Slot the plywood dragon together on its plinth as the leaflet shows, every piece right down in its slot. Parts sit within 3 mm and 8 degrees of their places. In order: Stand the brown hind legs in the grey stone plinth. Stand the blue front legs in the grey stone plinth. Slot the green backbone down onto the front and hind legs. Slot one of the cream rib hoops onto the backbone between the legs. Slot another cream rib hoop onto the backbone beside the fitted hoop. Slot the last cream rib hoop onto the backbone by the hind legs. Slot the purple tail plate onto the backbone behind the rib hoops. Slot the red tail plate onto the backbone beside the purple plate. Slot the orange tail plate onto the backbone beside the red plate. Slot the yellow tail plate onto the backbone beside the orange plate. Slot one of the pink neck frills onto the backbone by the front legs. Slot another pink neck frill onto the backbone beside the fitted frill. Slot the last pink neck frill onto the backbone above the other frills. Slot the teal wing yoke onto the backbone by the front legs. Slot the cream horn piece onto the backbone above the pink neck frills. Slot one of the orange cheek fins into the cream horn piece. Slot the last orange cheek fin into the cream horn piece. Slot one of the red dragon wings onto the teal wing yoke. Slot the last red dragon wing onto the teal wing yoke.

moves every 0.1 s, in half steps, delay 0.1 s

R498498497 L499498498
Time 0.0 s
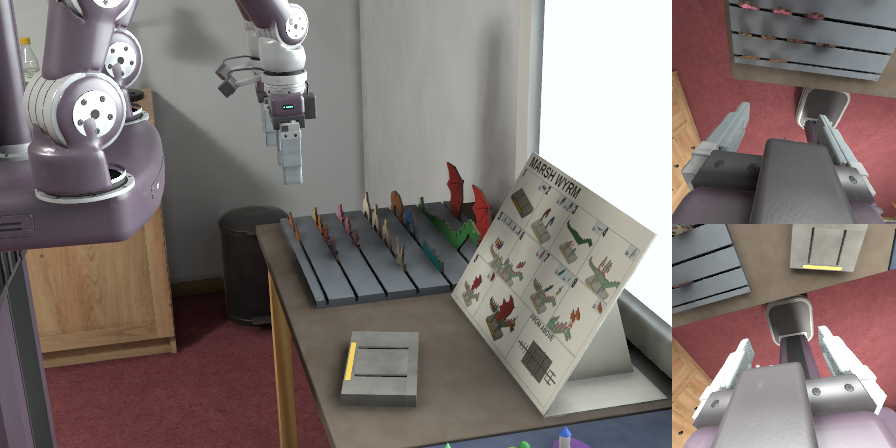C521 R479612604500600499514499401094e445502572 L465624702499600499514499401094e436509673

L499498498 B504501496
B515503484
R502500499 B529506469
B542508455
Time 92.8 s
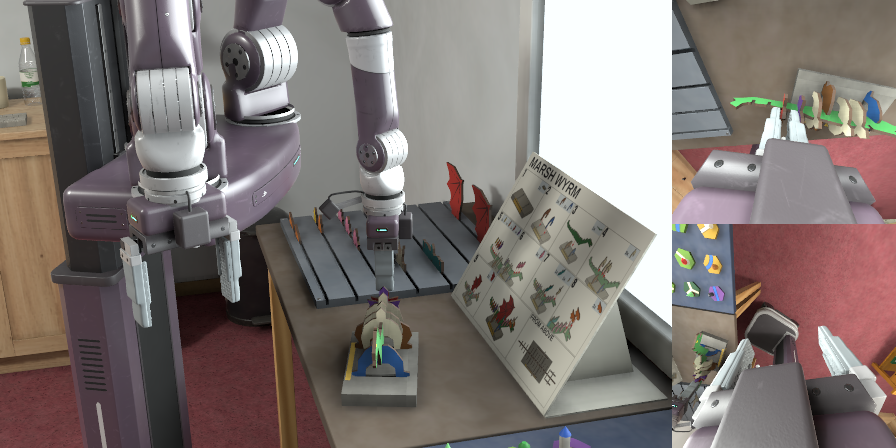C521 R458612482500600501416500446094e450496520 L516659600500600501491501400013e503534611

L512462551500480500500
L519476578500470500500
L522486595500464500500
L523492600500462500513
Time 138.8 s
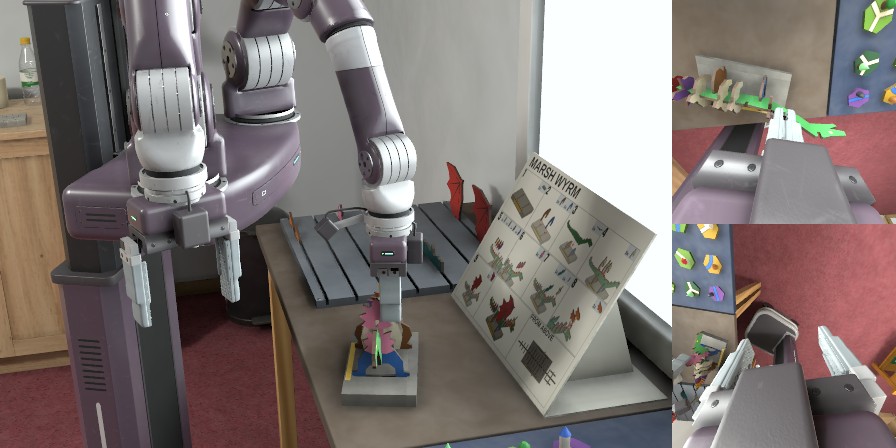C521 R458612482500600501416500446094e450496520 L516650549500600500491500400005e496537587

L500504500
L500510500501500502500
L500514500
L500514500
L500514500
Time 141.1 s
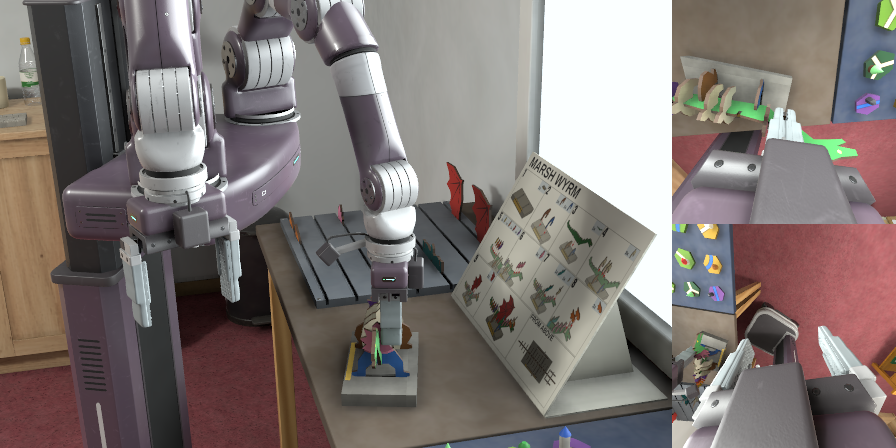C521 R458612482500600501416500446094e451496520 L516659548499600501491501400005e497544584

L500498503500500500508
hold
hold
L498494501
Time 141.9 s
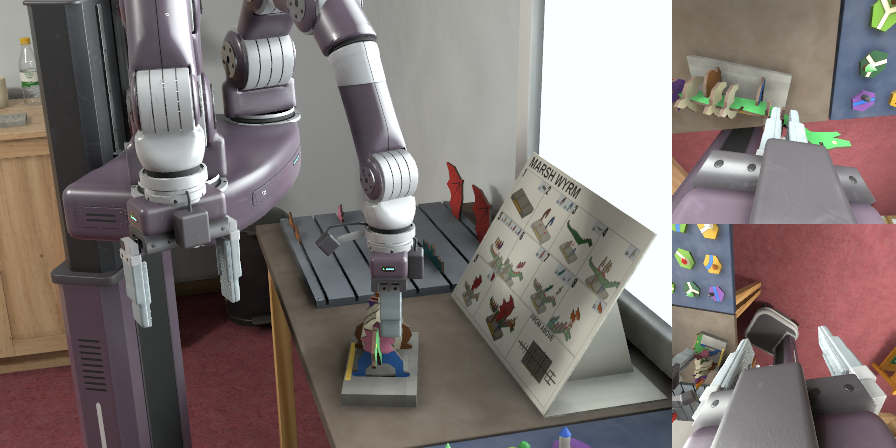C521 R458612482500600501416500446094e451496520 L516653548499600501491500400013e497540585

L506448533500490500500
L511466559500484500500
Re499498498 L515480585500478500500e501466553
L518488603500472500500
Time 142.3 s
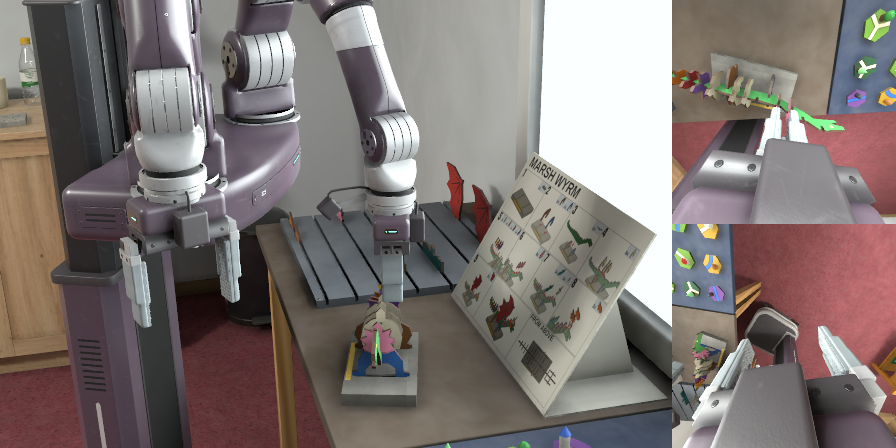C521 R458612482500600501416500446094e451496520 L517643554499600500497500400013e496530592

L518494610502470499500
L518498613502470499513
L516500612502470499500
L515500613502470499500
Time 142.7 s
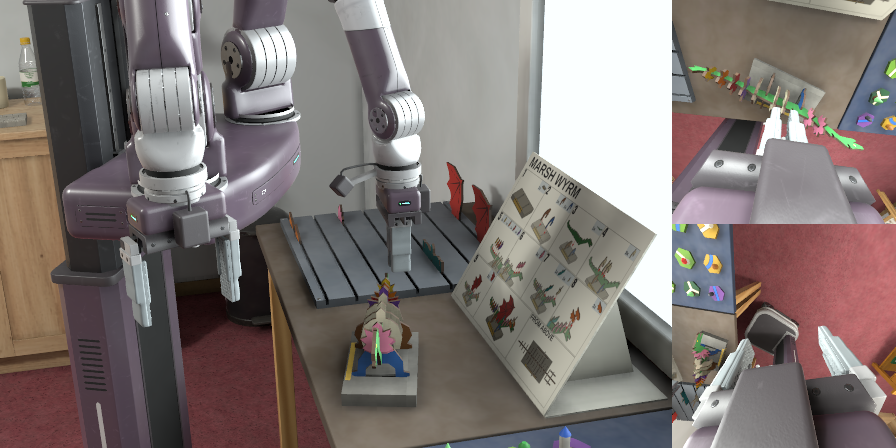C521 R458612482500600501416500446094e451496520 L521641576500600499518499402017e497524605

L513500614503470500500
L512500612503470500500
L510500613502470499500
L509500615502468499500
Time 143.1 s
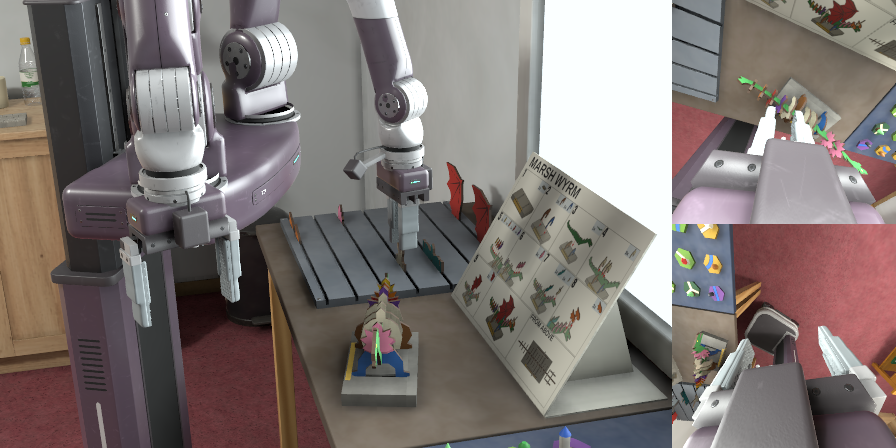C521 R458612482500600501416500446094e451496520 L524641599500600499539500408026e500520617

L504502615503468500500
L503502614503470500500
L499500614502470499500e510494562
Re501500504 L497500616502468499500e510492565
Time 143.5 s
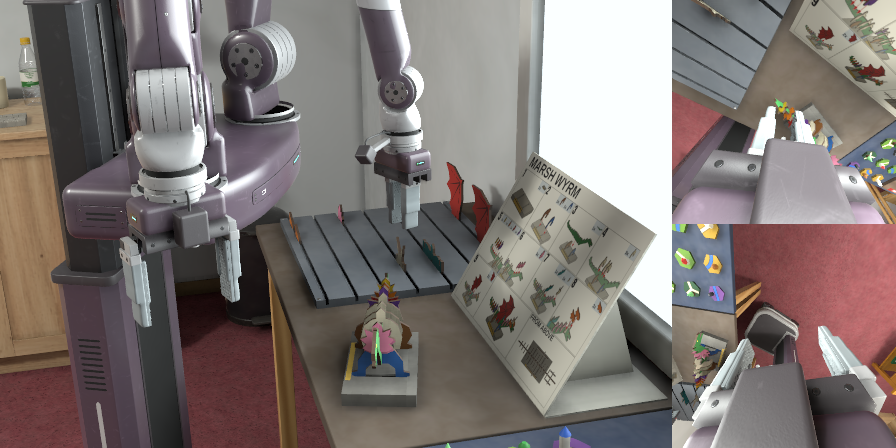C521 R458612482500600501416500446094e451496520 L525641623500600499558499419026e502518630

L493500616503468500500
L490500616503470500500
L487500615503470500500
L485502612503468500500
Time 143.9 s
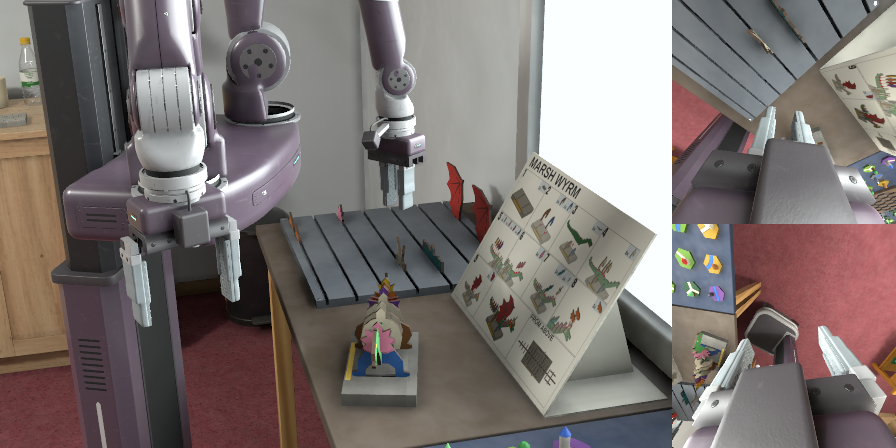C521 R458612482500600501416500446094e450496520 L524641646500600498575499434026e502517645

L480500613504468502500
L477500615504468502500
L476500614504470499500
L473500613503470500500
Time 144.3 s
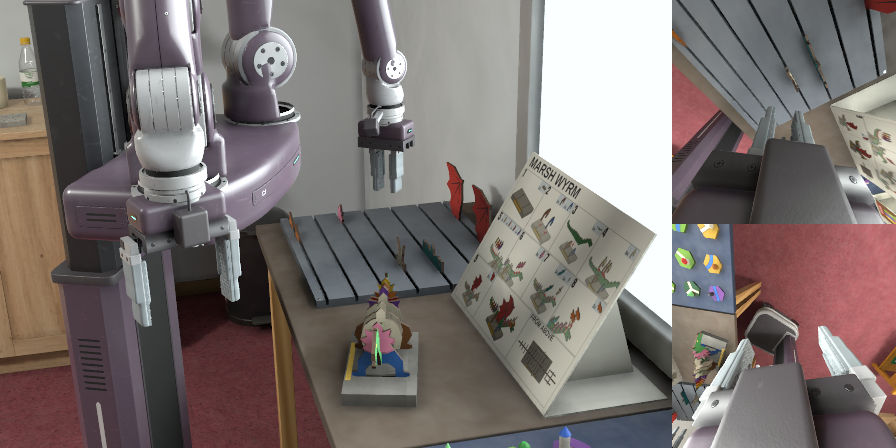C521 R458612482500600501416500446094e450496520 L520641669500600498588499453026e500518659

L469500611503470500500
L468500609504468502500
L465500609504468502500
L465498609503470500500
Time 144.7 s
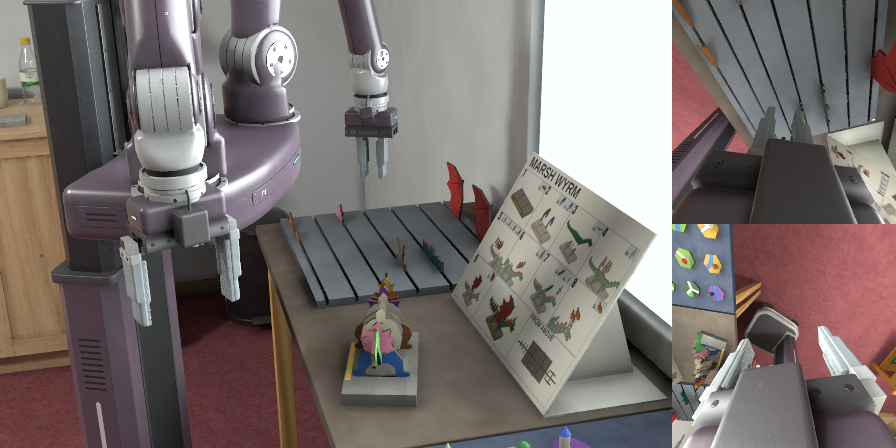C521 R458612482500600501416500446094e450496520 L514641692501600499596499474026e495519672

L463500609501470502500
L461502607501470502500
L460506605503470500500
L461516603503472500500
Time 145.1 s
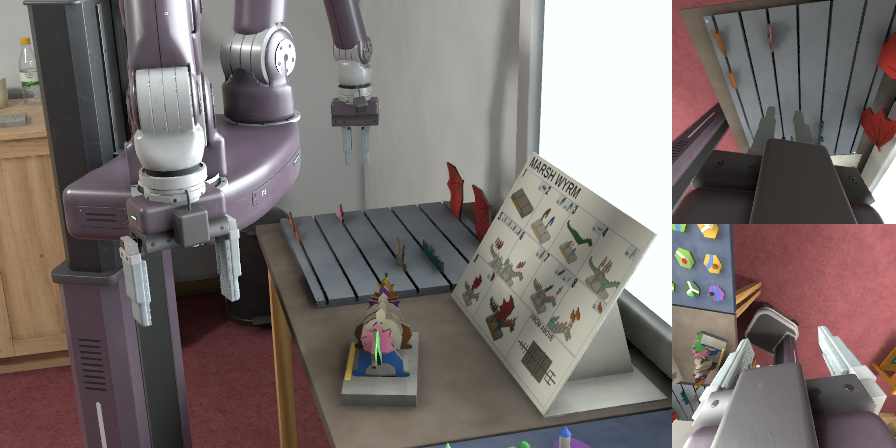C521 R458612483500600501416500446094e450496520 L507641714501600499600499496026e490523684

L464538593501474502500
L468560582502476503500
L476580562504482502500
L483592542503488500500
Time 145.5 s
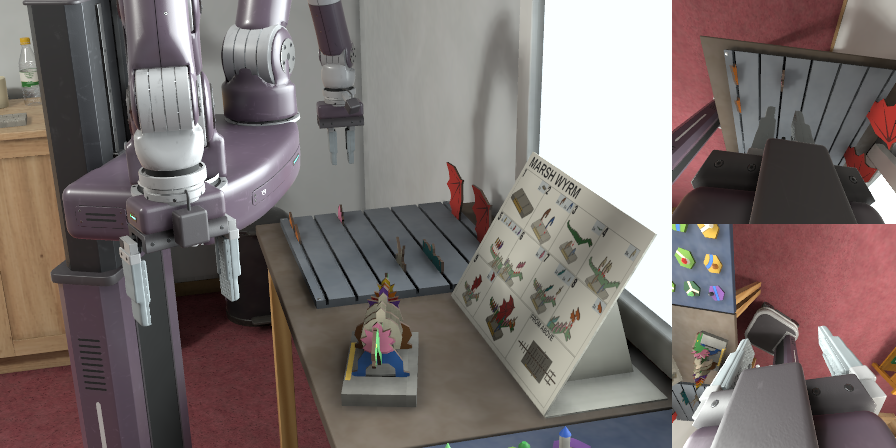C521 R458612483500600501416500446094e450496520 L499648734500600499599500515026e486534697

L492584523
L497568510
L498540501503498500500
L499514498
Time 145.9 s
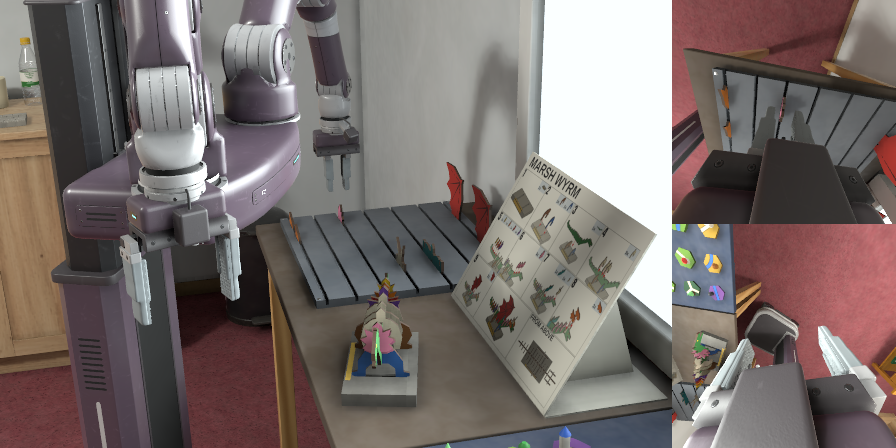C521 R458612483500600500416500446094e450496520 L497666740500600499598500520026e486549705

hold
hold
L500500500
hold
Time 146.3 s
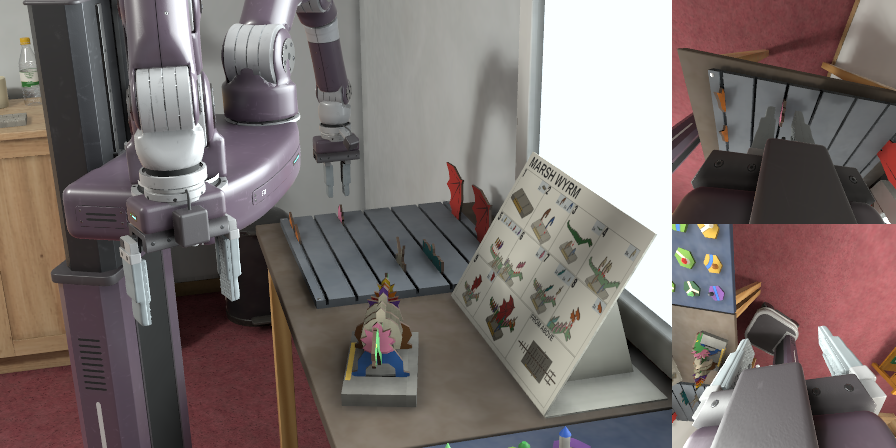C521 R458612483500600500416500446094e450496520 L496668739500600500598500521026e486550705

L500506500
L502516499
L502528499
L503540500
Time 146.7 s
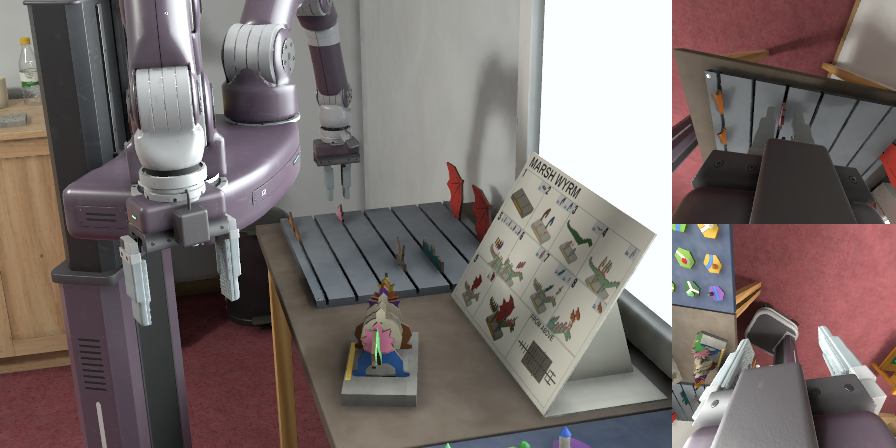C521 R458612483500600500416500446094e450496520 L497670740500600500598500521026e486552706

L500542500
L500532500
L500520500
L500512500
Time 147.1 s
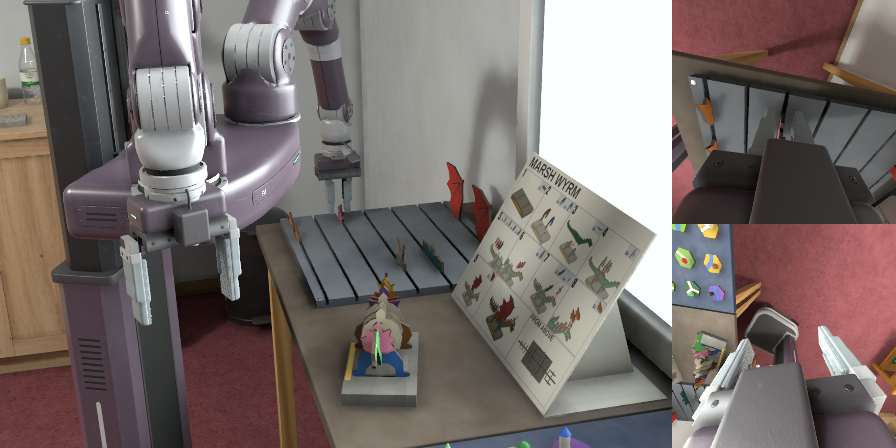C521 R458612483500600500416500446094e450496520 L497678740500600500598500521026e487559707

hold
L499500498
L500500497500500500474
hold
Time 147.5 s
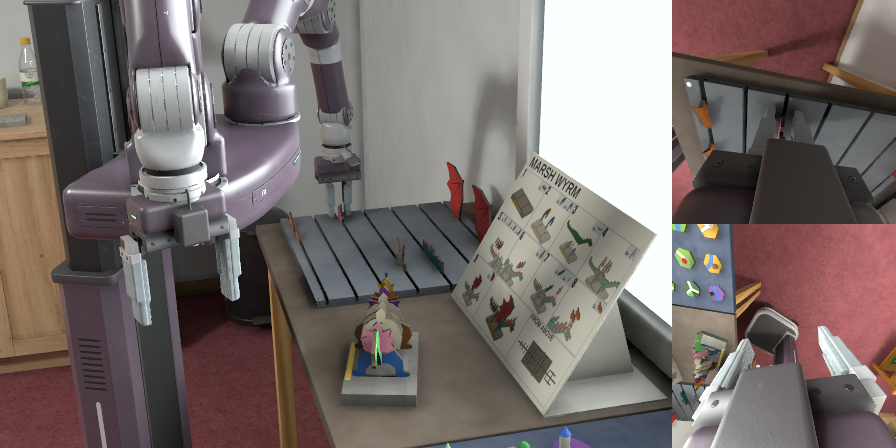C521 R458612483500600500416500446094e450496520 L497679740500600500598500521026e487561708

hold
L500498500
L500494500
L500476500
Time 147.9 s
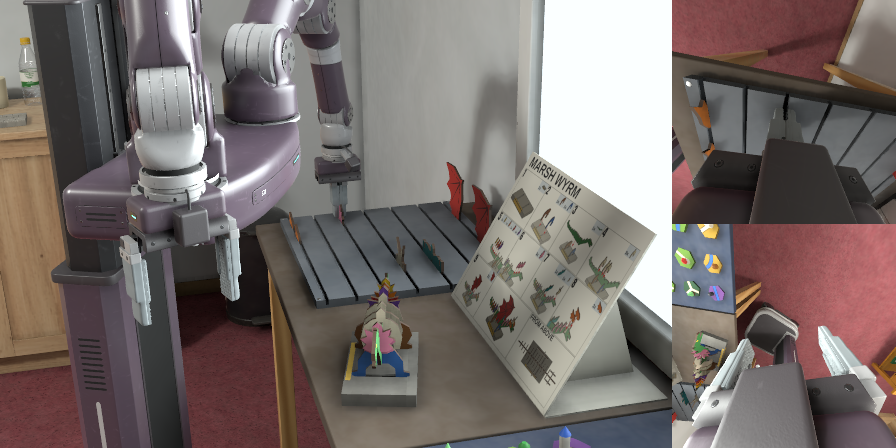C521 R458612483500600500416500446094e450496520 L497680740500600500598500521005e487561708

L500454497
L501430494500502500500
L503410490
L506400481497506500500
